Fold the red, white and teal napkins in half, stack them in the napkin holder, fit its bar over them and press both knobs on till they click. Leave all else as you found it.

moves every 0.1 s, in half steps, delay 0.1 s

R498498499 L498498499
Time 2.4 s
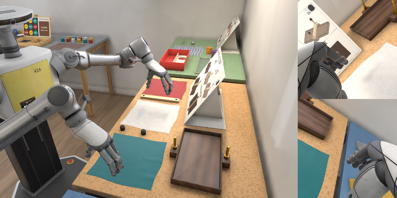C531 R458626372500600500586500449104t509490633i525612635m507613635r489613631e369595331 L506626489500600500414500551104t509510633i525388635m507387635r489387631e459617577

R498494499 L498494499
R498486499e502488501 L498484499e503488497
R496472499e500476500 L496470501e501474498
R496460501e500464500 L496458501e501462496
R496450501e502456501 L496450499e504456495
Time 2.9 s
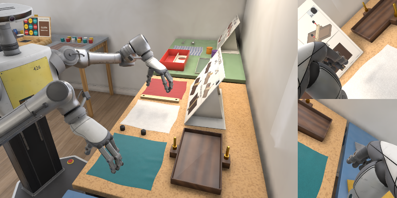C531 R458622372500600500586500449104t509490633i525612635m507613635r489613631e369592331 L506621490500600500414500551104t509510633i525388635m507387635r489387631e459613577

R498444499e504452501 L498444499e506452495
R498450499e502456501 L498450499e504456495
R498454499e502458501 L498452499e503458497
R496456499e502460501 L498456499e503458497
R496460499e500462500 L496458501e501462496
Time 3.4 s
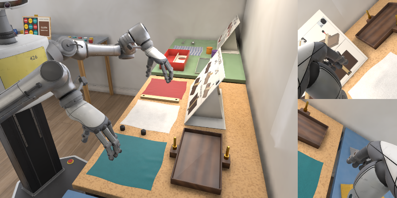C531 R458609372500600500586500449104t509490633i525612635m507613635r489613631e370580331 L506608489500600500414500551104t509510633i525388635m507387635r489387631e459601577

R498458499e502460501 L496456501e501460496
R498454501e502458501 L498454499e503456497
R496456501e502460501 L498456499e503460497
R496462499e500464500 L496462499e501464496
R498458499e502462501 L496458499e501462496
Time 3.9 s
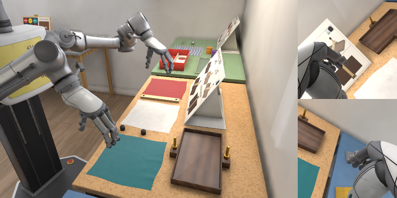C531 R458598372500600500586500449104t509490633i525612635m507613635r489613631e370568331 L506597489500600500414500551104t509510633i525388635m507387635r489387631e460589577

R498456499e502460501 L498456499e501460496
R496462499e500462500 L498462501e501462498
R496476499e500474500 L496474501e499472498
R498488501
R498496499
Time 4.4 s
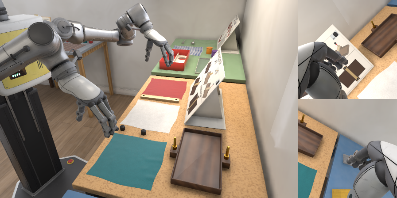C531 R458589372500600500586500449104t509490633i525612635m507613635r489613631e369558331 L506588490500600500414500551104t509510633i525388635m507387635r489387631e459579577

L498498499
R498496499
hold
hold
B500505502
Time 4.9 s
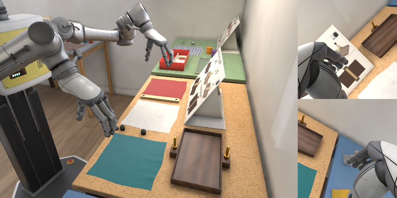C531 R458589372500600500586500449104t509490633i525612635m507613635r489613631e369558331 L506588489500600500414500551104t509510633i525388635m507387635r489387631e459579577

B501515507
B501527512
B502538517
B502547521
B502554524
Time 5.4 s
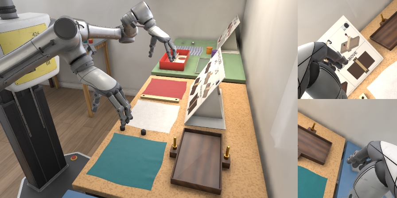C531 R469589387500600500588500453104t509490633i525612635m507613635r489613631e380558341 L512588507500600500412500547104t509510633i525388635m507387635r489387631e461579590

B502559527
B502563529
B502564529
B502563528
B502560527
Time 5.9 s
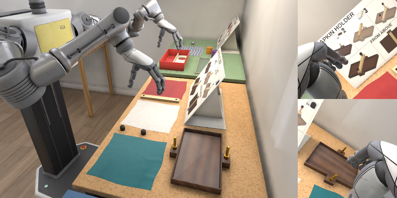C531 R495589430500600500592500462104t509490633i525612635m507613635r489613631e410558374 L526588554500600500407500538104t509510633i525388635m507387635r489387631e466579630

B502555525
B502547521
B502538517
B501527513
B501515508
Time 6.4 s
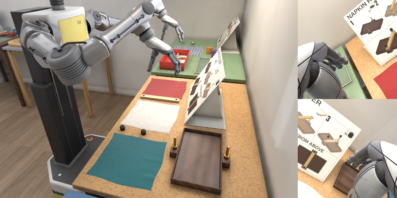C531 R512589466500600500595500470104t509490633i525612635m507613635r489613631e433558404 L533589591500600500405500530104t509510633i525388635m507387635r489387631e467579664

hold
hold
hold
hold
hold
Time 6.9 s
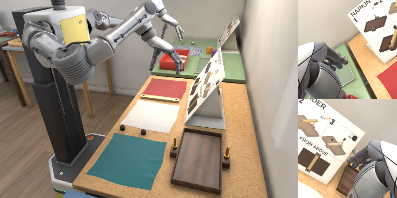C531 R514589467500600500595500470104t509490633i525612635m507613635r489613631e437558408 L533588593500600500404500530104t509510633i525388635m507387635r489387631e467579668

hold
hold
hold
hold
Li499500500m500504500
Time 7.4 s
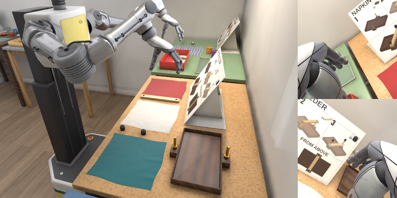C531 R514589468500600500596500470104t509490633i525612635m507613635r489613631e437558408 L533588594500600500404500529104t509510633i525388635m507387635r489387631e467579669

Li497500500m499525496r499517501
Li494500500m499554477r499546491
Li493500500m500557458r500567460
Lm501537453r501551443
Lm501514470r502523451
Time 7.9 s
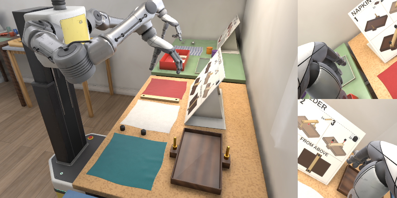C531 R514589468500600500596500470104t509490633i525612635m507613635r489613631e437558408 L533588594500600500404500529077t509510633i518388634m505446605r488447609e467579668

Lm501504488
Lm500502494r500500492
Lr500500498
Ri499500500m500496500
Ri497500500m499475496r499483501
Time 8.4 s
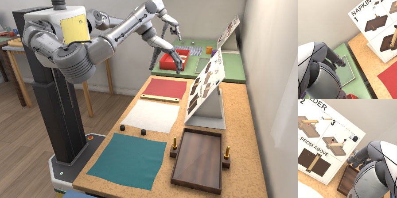C531 R514589468500600500596500470104t509490633i525612635m507613635r489613631e437558408 L533588594500600500404500529073t509510633i517389635m507453581r489457571e467579668

Ri494500500m499446477r499454491
Ri493500499m500442458r500433460
Rm501463453r501449443
Rm501486470r502477451
Rm501496488
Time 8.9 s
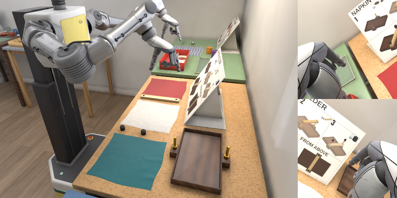C531 R514589468500600500596500470074t509490633i517612634m506549590r488543586e437558408 L533588594500600500404500529073t509510633i517389635m506453581r489457572e467579668

Rm500499494r501500492
Rr500500498
hold
R496502505t501505501i499491502m500500499 L496502499t501495501i499504501
R495508515t501509501i499488502 L495508496t501491501i499507501
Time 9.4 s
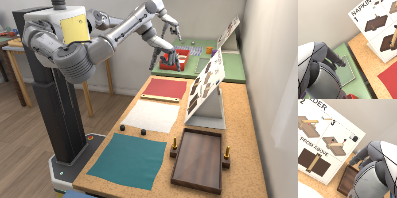C531 R514589468500600500595500470074t509490633i517612634m506547581r489543572e437558408 L533588594500600500404500529073t509510633i517389635m506453581r489457572e467579668

R495518530t502511500i500486501 L494516492t502489500i500510500
R497526545t502511500i500488499 L491526489t502489500i500507499
R496536562t502509499i500490495 L489536486t502490499
R494546576t502510496i500490492 L487546481t502490496i500504499
R492550585t502510493i500491490 L485552479t503490493i500507497
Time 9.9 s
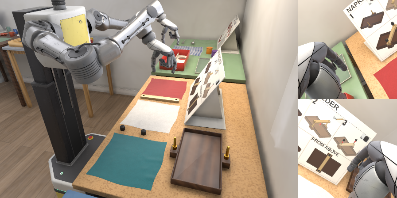C531 R513596480500600500595500470047t511506634i516591633m507547580r489543572e442561413 L532596591500600500404500529050t511494634i516402635m506453581r489457572e466583668

R491552587t502510490i500491492e544540557 L485552481t503490490i500510493
R493552586t502510492i500496496e542542562 L485552481t503490492i500510490
R493552586t501503496i500496499e540538564 L485552479t501497496i500510491
R492552585t500501498e537530565 L485552479t500499498i500504495
R492552585t500500499e538508563 L485552479i500504498
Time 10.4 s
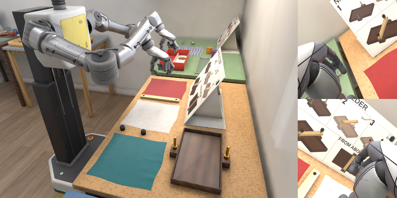C531 R512611504500600500595500470029t514519623i516581624m507547580r489543572e454570429 L528611586500600500404500530029t515480623i517418625m506453581r489457572e463592666

R494550584t500502499e535506565 L485550479i500503499
R493550586t500503500e532516570 L485552479t500498500
R493546579t500501500i501497499e529504565 L487548481t500497500
R493540567t500504500i501494498m500500498r500500498e523500557 L490540485t500498501i500502500
R495530551t500501500i500501500m500499500r500500499 L489532486t500495500i501506499m500500497r500500498
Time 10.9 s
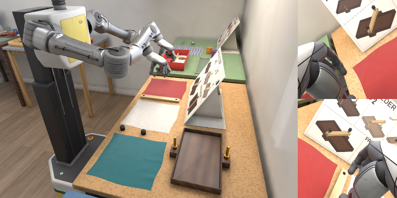C531 R511625527500600500596500470026t515520622i517578623m507547580r489543572e463573448 L525625581500600500404500529026t515479622i517421623m506453581r489457572e460602662

R496520534t500501500i499502501r500501500 L493520489t500499500i500499500m500499500r500500499
R496510520m500500501r500500501 L494510492t500498499i500501500m500499500
R496504507i500501500 L497504497t500501500i499496501m500500501r500500501
hold
Lt500501500
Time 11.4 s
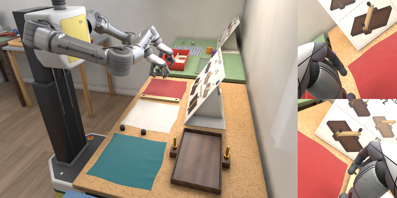C531 R510629534500600500595500470025t515522622i517579624m507547580r489543571e466574456 L524629579500600500404500530024t515477622i517422623m506453580r489457571e458606661

hold
hold
L496496499
R496496499
L496496499
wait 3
R501520496 L503518497
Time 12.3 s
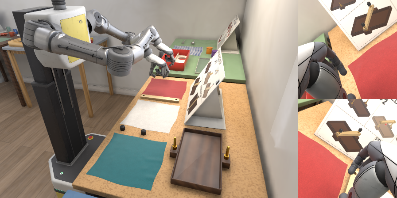C531 R510629534500600500596500470025t515522622i517579623m507547580r489543571e466574456 L524629580500600500404500530025t515478622i517421624m507453580r489457571e458606661

R506544493501498498500 L508544494501498498500
R513568491 L513568491499498498500
R517580491501500498500e486548504 L515584490
R512580493 L515582492
R507570496501500498500 L508570494
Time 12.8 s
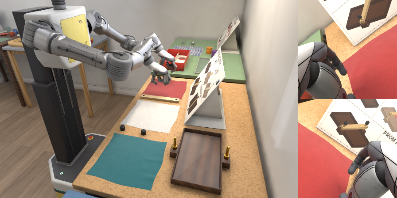C531 R513643532500600500596500471025t515522622i517579623m507547580r489543571e464581456 L527643578500600500404500529025t515478622i517421624m507453580r489457571e455612658

R503552497 L501550496
R499536498 L499536498
R496522499 L498524499
R498516499 L498516499
hold
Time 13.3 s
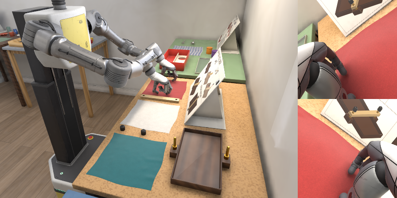C531 R515656532501600500596499471025t515522622i517579623m507547580r489543571e462588457 L529656578501600500404501529025t515478622i517421624m507453580r489457571e451618655

Rt500501500
R498502499
hold
Rt500502500i500499500 Lt500498500i500502500
R498504499t501505500i501496500 L497502497t501495500i501505500
L497504497
Rt500500501 Lt501495500
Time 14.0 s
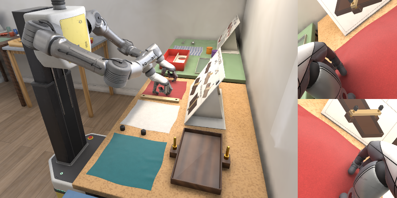C531 R515657532501600500596499471024t515522622i517578623m507547580r489543571e462588457 L529657578501600499404501529023t515476622i517422623m507453580r489457571e450618655

Ri500496500 L498504499t501495500i501505500
hold
Ri500496500 L496504499t501495500i500500501
Ri501496500 Lt501495500i500499500
hold
